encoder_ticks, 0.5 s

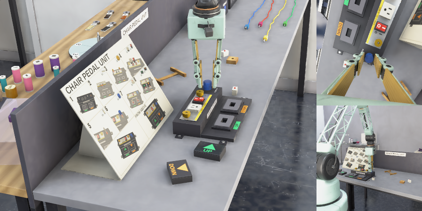R joints -9 37 112 0 31 87, 730 112 81, 0 0 -100, 97 22 0, 35. Torso joints 97. Camera 274 1689 864, 33 -82 -47, -94 -35 -6
1943,2467,3321,2044,2403,3033,35,97

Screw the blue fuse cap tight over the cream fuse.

1944,2467,3322,2047,2400,2500,35,97
